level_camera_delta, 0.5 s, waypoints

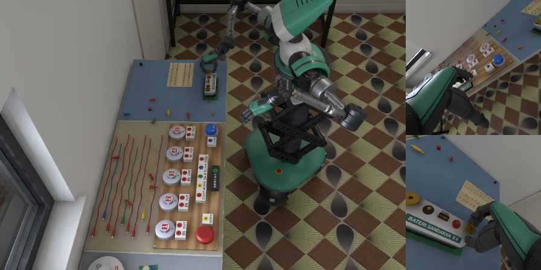R -17 1494 1724, -1 100 0, -99 -1 14, 29, tips 15 25 124, 24 68 125, 6 68 125, -10 40 65, -22 39 58. L 192 1318 1191, 0 100 0, 100 0 -5, 96, tips 15 12 123, 21 -106 124, 4 -106 125, -13 -107 122, -28 -104 102. Base. Camera 1563, -3 77 64, 100 4 0

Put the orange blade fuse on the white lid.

R500455500500500500501t500500500i500500500r500500500l500500501 L500500500 B500500500
